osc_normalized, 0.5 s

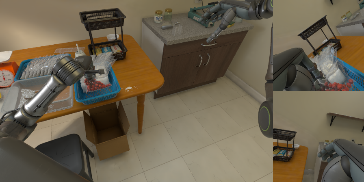R 815 30 374, 3 54 -84, 84 44 32, 101, tips 18 -4 148, 25 115 149, 5 115 149, -15 116 145, -33 116 126. L 545 469 169, 30 15 -94, -78 -52 -33, 0, tips 16 -38 147, 26 -54 148, 4 -55 148, -14 -56 144, -33 -59 130. Camera 130 36 621, 64 30 -71, 42 -91 0

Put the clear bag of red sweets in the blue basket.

[0.000, 0.000, 0.000, 0.000, 0.000, 0.000, -0.76, 0.000, 0.000, 0.000, 0.000, 0.000, 0.000, 0.000, 0.000, 0.000, 0.000, 0.000, 0.000, 0.000, 0.000, 0.000, 0.020, 0.064, -0.265, 0.004, -0.008, 0.001, 1.00, 0.000, 0.000, 0.000, 0.000, 0.000, 0.000, 0.000, 0.000, 0.000, 0.000, 0.000, 0.000, 0.000, 0.000, 0.000]
